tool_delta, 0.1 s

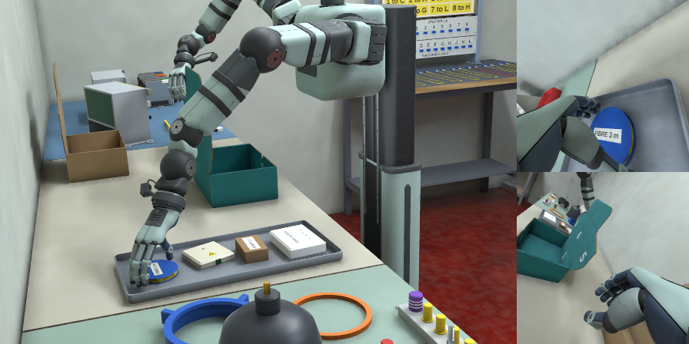R -241 335 1903, 8 95 -31, -34 -26 -90, 26, tips 12 20 105, 18 59 106, 4 58 106, -11 59 102. L -229 521 1102, 0 100 -1, 44 0 90, 81, tips 13 16 100, 18 -96 100, 3 -97 102, -11 -97 98. Base. Camera 537, -2 29 96, 100 5 0

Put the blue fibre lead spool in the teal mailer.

R500500500500500500499t501501500i500499500m499500500r500500500 L500500504500500500500t500501500i500500500m500500500r500500500 B500500500
